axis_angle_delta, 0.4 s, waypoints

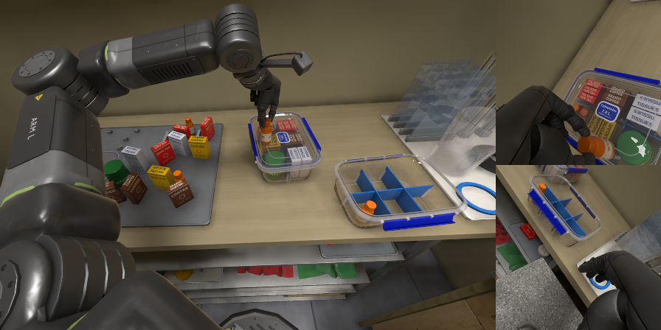R 459 -398 1022, 0 0 -100, 50 86 0, 96, tips 15 -12 123, 21 106 124, 4 106 125, -13 107 122, -28 104 102. L 487 258 1041, -4 0 -100, -99 -13 3, 12, tips 14 -22 125, 21 -53 125, 6 -43 74, -10 -40 66, -22 -39 60. Base. Head 34 43. Camera 100 45 1337, 55 40 -73, 55 -83 -4

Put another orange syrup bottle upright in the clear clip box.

right position: 0.0 -0.1 -0.1; rotation: 0.58 0.78 0.22 0.1; thumb: 0.0 0.0 0.0; index: 0.0 0.0 0.0
left position: -0.3 -15.8 -0.2; rotation: -0.20 0.94 -0.29 1.3; gripper: 0.0; thumb: 0.1 -0.4 0.0; index: -0.1 0.5 -0.2; middle: 0.0 0.0 0.0; little: 0.1 0.0 0.0
base: 0.0 0.0 0.0
